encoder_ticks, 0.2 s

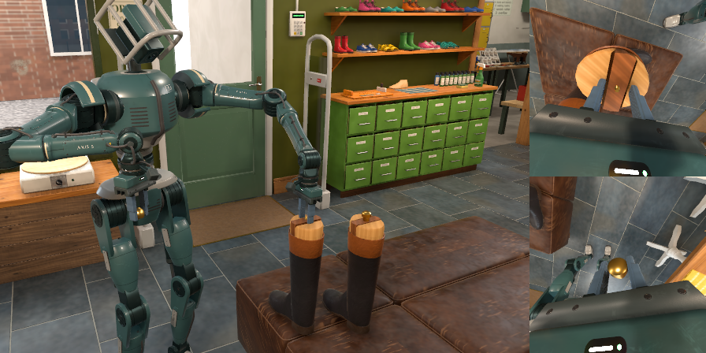R joints 77 62 -80 121 83 -91 -137, 385 -249 1043, 1 0 -100, 27 -96 0, 31. L joints 87 36 -120 65 104 -60 -83, 551 293 900, -1 -2 -100, -95 32 1, 42. Torso joints 503. Base. Camera 1408 -839 1557, -64 69 -34, 73 68 0
2922,2756,1138,3427,2996,1010,489,31,3038,2454,678,2787,3228,1363,1109,42,503,0,0,2048

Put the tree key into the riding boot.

2922,2756,1138,3427,2997,1010,489,29,3037,2454,678,2786,3229,1361,1108,46,503,0,0,2048
